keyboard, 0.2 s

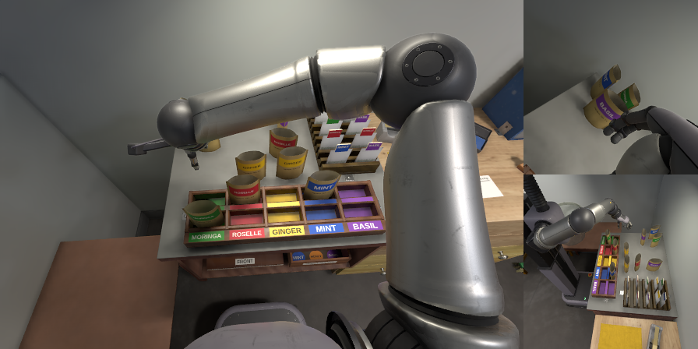R -149 434 336, -7 100 -6, -9 6 99, 51, tips 12 8 105, 20 71 106, 5 71 105, -8 34 56. Base. Head -4 57. Camera 589, 0 84 54, 100 0 0

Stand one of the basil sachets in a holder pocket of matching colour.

> a7 f1 w54 i1 j3
